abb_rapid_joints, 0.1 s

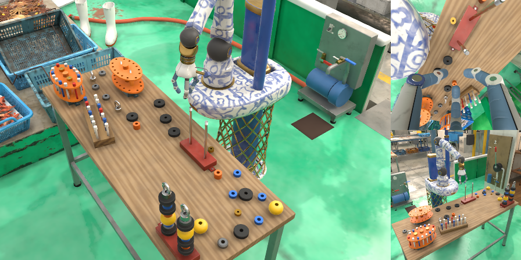R joints -25 -11 -1 137 -4 50 26, 316 100 287, 9 -1 -100, 100 1 9, 36, tips 0 -26 147, 23 13 147, -22 13 147. Torso joints 578. Base. Camera 1091 1262 1326, -43 -61 -67, -82 58 1
MoveAbsJ [-25.3,-11.3,-1.4,136.7,-3.9,50.1,25.9], vmax, fine, tool0;
g_MoveTo 35.8;
Set_thumb [0.0,-25.9,146.6];
Set_index [22.5,12.8,146.5];
Set_middle [-22.4,13.1,146.6];
Set_torso [578.1];
Set_base [0.0,0.0,0.0];

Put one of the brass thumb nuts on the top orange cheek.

MoveAbsJ [-29.2,-10.5,6.0,135.6,-2.2,51.0,36.0], vmax, fine, tool0;
g_MoveTo 35.9;
Set_thumb [0.0,-25.8,146.5];
Set_index [22.9,12.9,146.6];
Set_middle [-22.4,12.6,146.9];
Set_base [-0.1,-0.2,0.0];
